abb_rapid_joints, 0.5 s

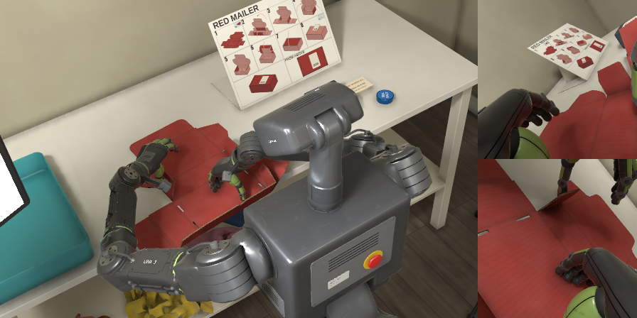R joints 51 23 -64 93 36 -72 35, 514 -30 21, -8 -3 -100, 90 43 -9, 79, tips 15 0 124, 21 94 125, 4 93 125, -12 95 122, -28 96 107. L joints 57 29 -62 63 112 -30 -57, 655 80 84, 31 -41 -86, -52 68 -51, 81, tips 15 2 124, 21 -94 125, 4 -95 125, -12 -95 122, -28 -95 106. Torso joints 417. Base. Camera -656 511 1391, 64 -32 -69, -52 -85 -9
T_ROB_R: MoveAbsJ [51.0,22.5,-64.4,92.8,36.4,-71.7,35.5], vmax, fine, tool0;
T_ROB_R: g_MoveTo 79.0;
T_ROB_R: Set_thumb [14.8,-0.5,124.3];
T_ROB_R: Set_index [21.3,94.2,125.0];
T_ROB_R: Set_middle [4.1,92.8,124.5];
T_ROB_R: Set_ring [-12.4,94.8,121.6];
T_ROB_R: Set_little [-28.2,95.9,106.7];
T_ROB_L: MoveAbsJ [57.2,29.3,-61.8,62.9,111.7,-30.5,-57.4], vmax, fine, tool0;
T_ROB_L: g_MoveTo 81.3;
T_ROB_L: Set_thumb [15.2,1.9,124.2];
T_ROB_L: Set_index [21.0,-94.1,124.9];
T_ROB_L: Set_middle [4.3,-94.7,125.5];
T_ROB_L: Set_ring [-12.4,-94.9,121.5];
T_ROB_L: Set_little [-27.9,-95.3,106.4];
Set_torso [416.9];
Set_base [0.0,0.0,0.0];

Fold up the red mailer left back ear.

T_ROB_R: MoveAbsJ [50.7,22.2,-64.7,91.2,37.5,-72.0,34.8], vmax, fine, tool0;
T_ROB_R: g_MoveTo 82.0;
T_ROB_R: Set_thumb [14.9,-0.6,124.3];
T_ROB_R: Set_index [20.3,94.2,125.8];
T_ROB_R: Set_middle [3.2,98.8,127.0];
T_ROB_R: Set_ring [-12.4,94.7,121.6];
T_ROB_R: Set_little [-28.1,96.0,106.8];
T_ROB_L: MoveAbsJ [59.1,19.3,-66.6,52.1,107.1,-29.2,-55.0], vmax, fine, tool0;
T_ROB_L: g_MoveTo 79.1;
T_ROB_L: Set_thumb [15.9,-0.2,124.3];
T_ROB_L: Set_middle [4.1,-95.1,125.4];
T_ROB_L: Set_ring [-12.5,-95.5,121.6];
T_ROB_L: Set_little [-27.9,-96.1,106.8];
Set_base [-0.1,0.0,0.0];
